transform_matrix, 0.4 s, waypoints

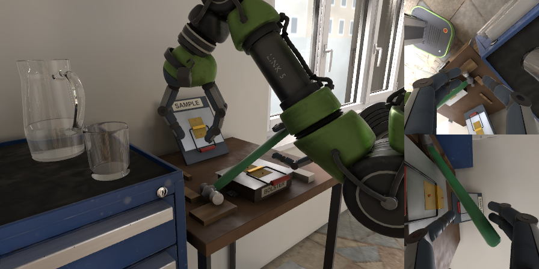R 417 -110 125, 100 6 0, 0 0 100, 59, tips 0 -38 146, 12 37 147, -12 38 146. L 485 189 219, 2 -11 -99, 93 36 -2, 38, tips 0 28 145, 12 -27 147, -12 -27 147. Base. Camera 206 616 360, 50 -82 -28, -85 -52 -2
right matrix: -0.063 0.001 0.998 0.417 0.998 -0.002 0.063 -0.110 0.002 1.000 0.000 0.125; gripper: 0.059; thumb: 0.000 -0.038 0.146; index: 0.012 0.037 0.147; middle: -0.012 0.038 0.146
left matrix: -0.363 0.931 0.021 0.485 0.925 0.364 -0.107 0.189 -0.107 -0.020 -0.994 0.219; gripper: 0.038; thumb: 0.000 0.028 0.145; index: 0.012 -0.027 0.147; middle: -0.012 -0.027 0.147
base: 0.000 0.000 0.000

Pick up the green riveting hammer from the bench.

right matrix: -0.062 0.000 0.998 0.365 0.998 -0.004 0.062 -0.114 0.004 1.000 0.001 0.125; gripper: 0.060; thumb: 0.000 -0.039 0.146
left matrix: -0.431 0.901 0.039 0.465 0.895 0.433 -0.104 0.253 -0.111 -0.009 -0.994 0.225; thumb: 0.000 0.028 0.146
